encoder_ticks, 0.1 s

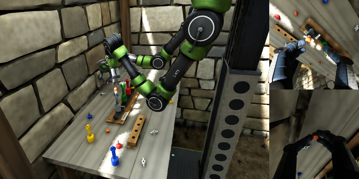R joints 2 30 72 20 -67 148, 710 -204 866, 0 0 -100, -88 -47 0, 8, tips 0 -11 144, 12 14 146, -12 13 146. L joints -12 19 124 27 -111 155, 506 90 1046, -2 2 -100, 59 -81 -3, 46, tips 0 32 145, 12 -31 146, -12 -31 146. Torso joints 621. Base. Camera 133 889 1476, 27 -83 -50, -96 -28 -5
2066,2392,2864,2277,1287,3734,8,0,-11,144,12,14,146,-12,13,146,1917,2265,3463,2352,788,3807,46,0,32,145,12,-31,146,-12,-31,146,621,0,0,2048

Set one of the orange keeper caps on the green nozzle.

2026,2349,3005,2277,1177,3744,0,0,2,138,12,-1,141,-12,1,141,2014,2218,3522,2346,786,3816,45,0,32,145,12,-31,146,-12,-31,146,621,0,0,2048
